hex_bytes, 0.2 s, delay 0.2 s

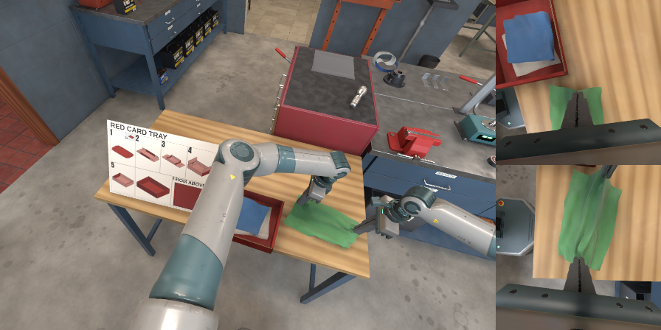R 479 783 346, -18 98 8, 35 -1 94, 2. L 278 784 460, -14 99 7, 35 -1 94, 2. Base. Camera 1650, 6 78 62, 100 -8 0

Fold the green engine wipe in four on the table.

83D9226997C97F7707FE684885D6947C580B70CFBB800800800
